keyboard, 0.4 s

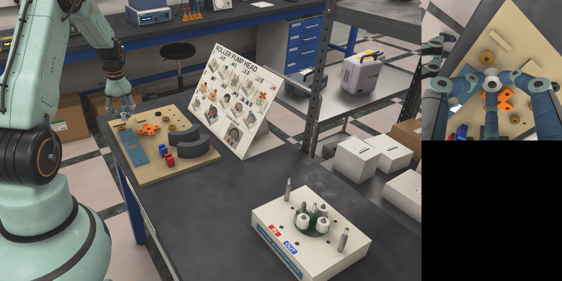R -346 604 1047, 0 100 1, 79 0 61, 21, tips 0 -19 145, 17 9 146, -16 9 146. Base. Camera 691, -2 58 82, 100 3 0

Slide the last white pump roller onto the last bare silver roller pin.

> d72 r14 s62 q7 x15
